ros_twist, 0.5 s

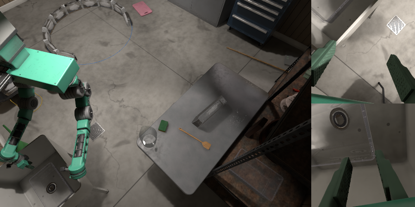R 473 -116 799, 11 18 -98, -46 -86 -21, 39. L 398 318 979, -2 -44 -90, -100 -1 3, 90. Base. Camera 405 899 2233, -44 -15 -88, -28 96 -2

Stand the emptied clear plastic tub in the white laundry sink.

right_twist: {linear: {x: -0.055, y: 0.016, z: 0.185}, angular: {x: 0.00, y: 0.00, z: 0.00}}
right_gripper: {position: 0.039}
left_twist: {linear: {x: 0.000, y: 0.000, z: 0.000}, angular: {x: 0.00, y: 0.00, z: 0.00}}
left_gripper: {position: 0.091}
cmd_vel: {linear: {x: 0.000, y: 0.000}, angular: {z: 0.000}}
